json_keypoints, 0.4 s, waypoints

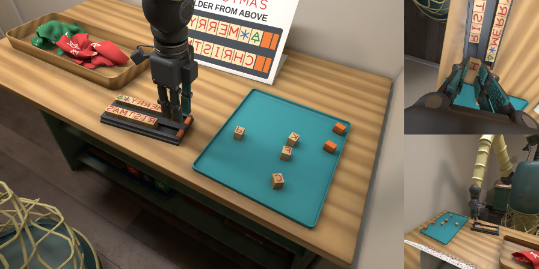R 612 -159 94, 0 -1 -100, 88 47 0, 23. Base. Camera 395 -594 523, 38 57 -73, 84 -54 1
{"arm": {"points": [612.0, -158.2, 214.4, 593.2, -169.0, 94.5, 631.1, -148.8, 94.4]}, "base": [0.0, 0.0, 0.000]}

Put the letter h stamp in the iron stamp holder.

{"arm": {"points": [593.1, -137.9, 198.7, 577.0, -148.9, 78.8, 607.3, -127.2, 78.5]}, "base": [0.1, 0.0, 0.000]}
